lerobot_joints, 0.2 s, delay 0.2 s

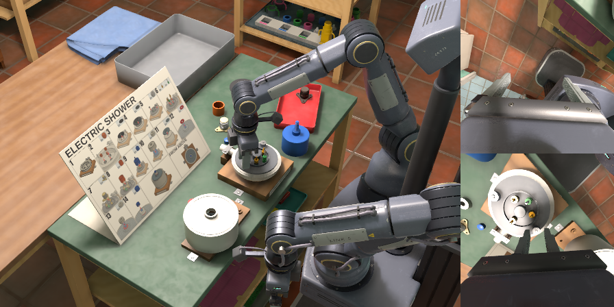R joints -48 41 -15 90 -7 63 173, 422 43 98, 0 0 -100, -73 68 0, 29. L joints 17 -37 -20 135 -30 70 -2, 129 371 113, 0 0 -100, 42 -91 0, 110. Torso joints 416. Base. Camera -177 1031 1277, 39 -59 -71, -84 -55 0
{"right_j1.pos": -48.0, "right_j2.pos": 40.7, "right_j3.pos": -14.9, "right_j4.pos": 89.5, "right_j5.pos": -7.4, "right_j6.pos": 62.6, "right_j7.pos": 172.5, "right_grip.pos": 26, "left_j1.pos": 17.2, "left_j2.pos": -36.8, "left_j3.pos": -20.0, "left_j4.pos": 135.2, "left_j5.pos": -30.2, "left_j6.pos": 70.4, "left_j7.pos": -1.8, "left_grip.pos": 100, "t1.pos": 415.7, "forward.pos": 0.0, "left.pos": 0.0, "turn_left.pos": 0.0}

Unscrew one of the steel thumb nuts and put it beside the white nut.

{"right_j1.pos": -49.1, "right_j2.pos": 41.8, "right_j3.pos": -17.1, "right_j4.pos": 90.5, "right_j5.pos": -5.7, "right_j6.pos": 60.5, "right_j7.pos": 172.3, "right_grip.pos": 0, "left_j1.pos": 17.2, "left_j2.pos": -36.8, "left_j3.pos": -20.1, "left_j4.pos": 135.2, "left_j5.pos": -30.2, "left_j6.pos": 70.3, "left_j7.pos": -1.8, "left_grip.pos": 100, "t1.pos": 415.7, "forward.pos": 0.1, "left.pos": 0.1, "turn_left.pos": 0.0}
